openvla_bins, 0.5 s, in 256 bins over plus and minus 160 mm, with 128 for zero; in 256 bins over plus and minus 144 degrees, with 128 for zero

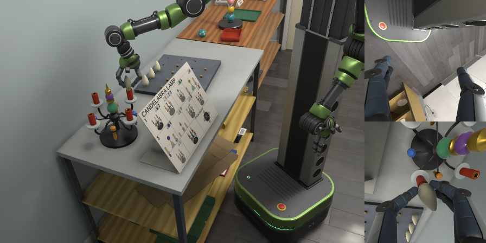R -244 -170 1521, -16 78 61, -98 -7 -17, 24, tips 0 -22 144, 12 17 146, -12 23 147. L 666 88 1535, 40 57 72, 75 -66 11, 126, tips 0 75 145, 12 -74 147, -12 -74 147. Base. Camera 1810, -7 -78 -62

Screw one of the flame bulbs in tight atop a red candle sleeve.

128 127 129 127 121 123 58 128 113 132 128 136 130 128 144 132 128 128 128 128 128 128 255 128 128 128 128 128 128 128 128 128 128 128 128
